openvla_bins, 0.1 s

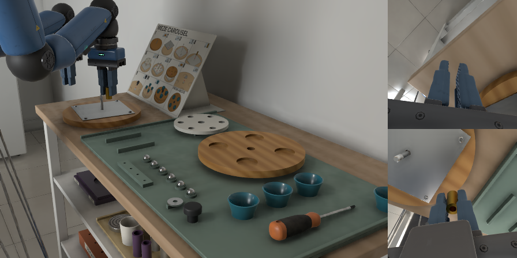R -245 -111 1265, 0 94 33, 94 11 -33, 17. L -431 -165 1519, 0 94 33, 94 12 -32, 14. Base. Camera 429, 0 -94 -34

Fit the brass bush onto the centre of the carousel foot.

120 120 145 129 121 126 1 128 128 128 128 128 128 37 128 128 128
